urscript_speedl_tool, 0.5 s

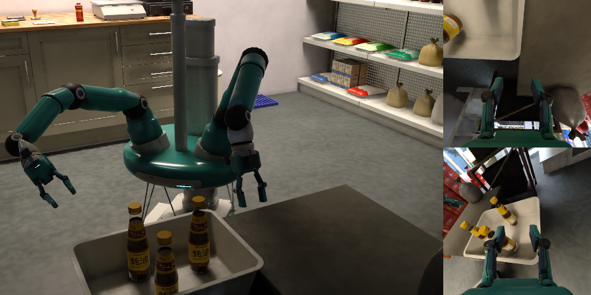R -436 632 1145, 69 41 -60, -72 42 -56, 48. L 92 643 1148, 19 91 -36, 88 0 47, 54. Camera 863, 0 39 92, 100 -1 0

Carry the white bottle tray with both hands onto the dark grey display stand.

speedl(in_tool([-0.053, 0.026, 0.026, 0.00, 0.00, 0.00]), a=5) # right
rq_move(128) # right
speedl(in_tool([0.027, 0.000, 0.060, 0.00, 0.00, 0.00]), a=5) # left
rq_move(111) # left
